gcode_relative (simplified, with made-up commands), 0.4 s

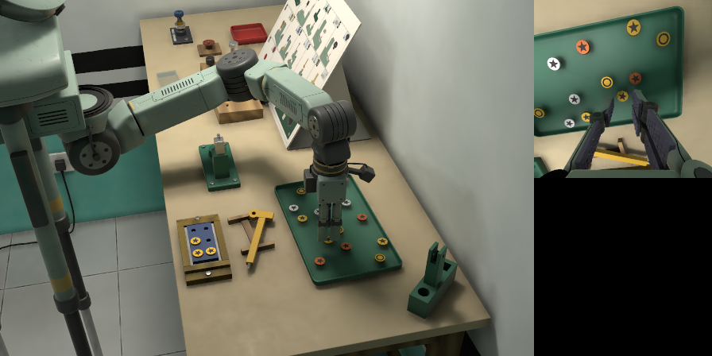R 645 -339 52, 0 0 -100, -23 -97 0, 29. Base. Camera 245 -1261 939, 23 76 -61, 95 -30 -2

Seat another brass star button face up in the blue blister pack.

G91 G1 X1.1 Y0.7 Z-17.7 A0.0 B0.0 C-0.5 S28.9
